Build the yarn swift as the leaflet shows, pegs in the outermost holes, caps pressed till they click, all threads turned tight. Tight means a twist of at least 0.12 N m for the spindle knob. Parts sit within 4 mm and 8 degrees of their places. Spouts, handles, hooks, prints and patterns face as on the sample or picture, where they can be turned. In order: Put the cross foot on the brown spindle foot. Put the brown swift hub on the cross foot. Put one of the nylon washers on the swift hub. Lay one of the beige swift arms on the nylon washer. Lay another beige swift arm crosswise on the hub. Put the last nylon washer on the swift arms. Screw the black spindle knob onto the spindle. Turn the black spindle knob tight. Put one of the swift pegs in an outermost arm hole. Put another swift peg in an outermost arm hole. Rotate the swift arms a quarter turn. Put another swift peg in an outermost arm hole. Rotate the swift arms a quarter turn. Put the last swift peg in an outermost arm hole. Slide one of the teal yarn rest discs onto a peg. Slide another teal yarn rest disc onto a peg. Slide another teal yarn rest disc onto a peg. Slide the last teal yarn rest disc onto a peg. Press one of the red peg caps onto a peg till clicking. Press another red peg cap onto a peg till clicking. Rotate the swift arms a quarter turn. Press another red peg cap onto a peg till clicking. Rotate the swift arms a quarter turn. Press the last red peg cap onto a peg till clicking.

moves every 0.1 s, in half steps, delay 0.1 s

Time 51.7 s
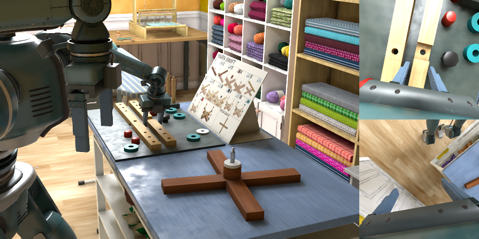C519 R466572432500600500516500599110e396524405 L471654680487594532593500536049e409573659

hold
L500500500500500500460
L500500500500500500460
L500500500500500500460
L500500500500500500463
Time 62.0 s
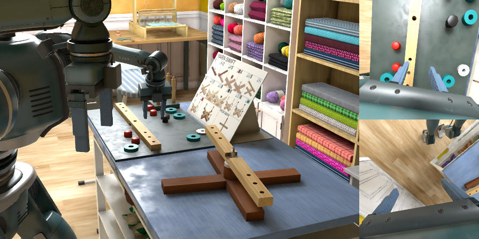C519 R466572432500600500516500599110e396524406 L473635651492596527596500528051e409573659

L437520584507488502500
L443528576507490502500
L459534551505492503500e469500493
L478532528e489506497
L492520510502498500500
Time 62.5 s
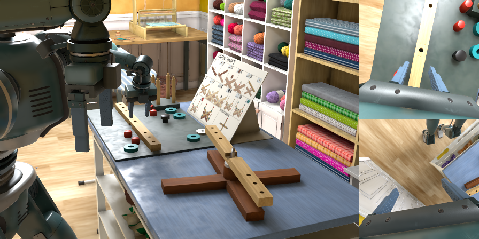C519 R466572432500600500516500599110e396524406 L458643670487594531593501537051e393573656

hold
hold
hold
L500512502
L500524502
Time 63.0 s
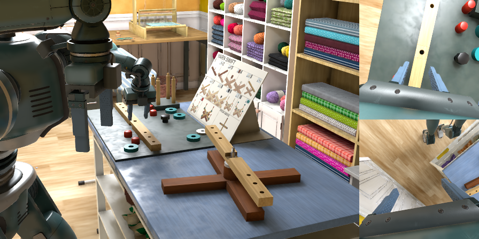C519 R466572432500600500516500599110e396524406 L458645671487594532593500537051e393573656

L500534502
L500538502
L499534502
L498528500500500500460
L500516500500500500460
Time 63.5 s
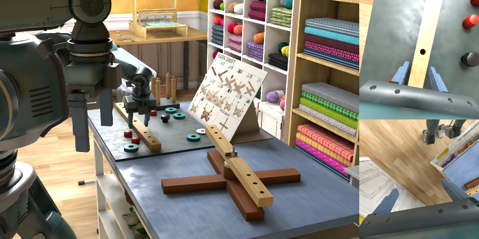C519 R466572432500600500516500599110e396524406 L458653671487594532593500537047e396573657

L500504500500500500460
L500500500500500500462
L500496498
L502480500
L504458499e483506496
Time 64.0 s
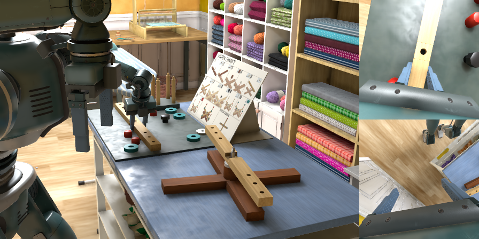C519 R466572432500600500516500599110e396524406 L458654671487594531593500537036e396573657

L508438490500506500500
L517426477500512500500
L535440452500516500500
L554462427500518500500
L563482412502516501500
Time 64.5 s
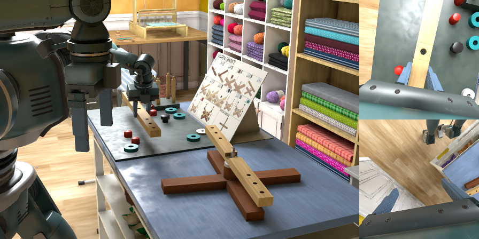C519 R466572432500600500516500599110e396524405 L465638661491594532596500527036e398572657

L563492406502516501500
L556494401500518500500
L547492398498520500500
L535488394500524500500
L527484394500526500500
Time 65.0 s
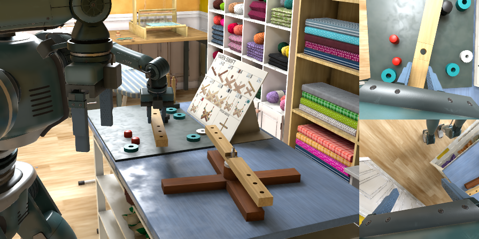C519 R466572432500600500516500599110e396524405 L479636635496594534599500510036e421571658

L520482392500528500500
L516478391500528500500
L514476389500530500500
Re500500502 L514476389500532500500e594486464
L516476393500536500500e597482453
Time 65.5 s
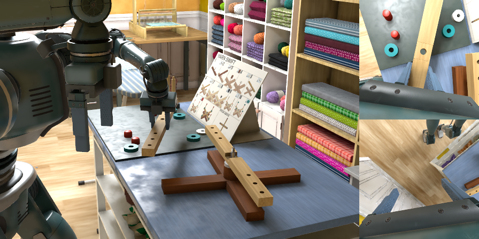C519 R466572432500600500516500599110e396524406 L484631605505594534599500483036e445569652

L527474394500540500500e597478443
L538476398498544500500e589480436
L554474404500550500500e579480437
L567474413500552498500e564482443
L576478423500552498500e552486446
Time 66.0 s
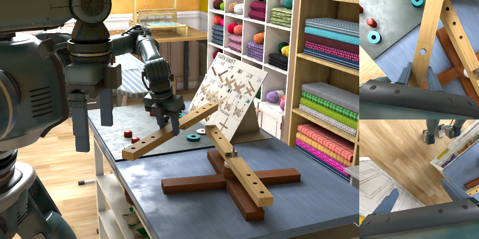C519 R466572432500600500516500599110e396524406 L496624579519594528582501443036e467564636

L583482436500554498500e538488455
L590484447500554498500e530490462
L592488454500554498500e523494469
L589492459500552498500e521496470
L580504464500550498500
